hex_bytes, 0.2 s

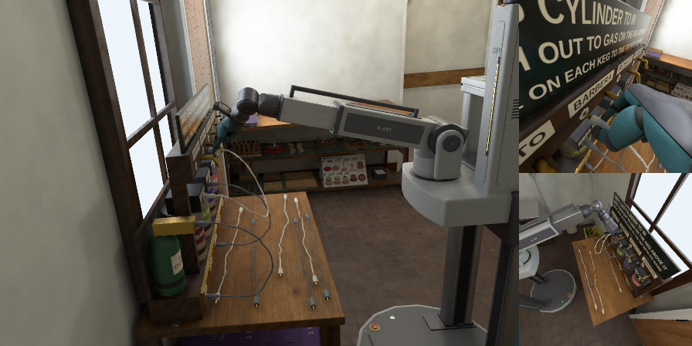R -186 370 1295, -48 87 -11, -23 0 97, 0, tips 20 35 122, 16 61 122, 7 33 70, -8 29 64, -17 31 56. Base. Camera 798, -3 34 94, 100 8 0

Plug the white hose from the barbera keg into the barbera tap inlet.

83781581E800800800FFF800800800800800800800800800800800800800800800800800800
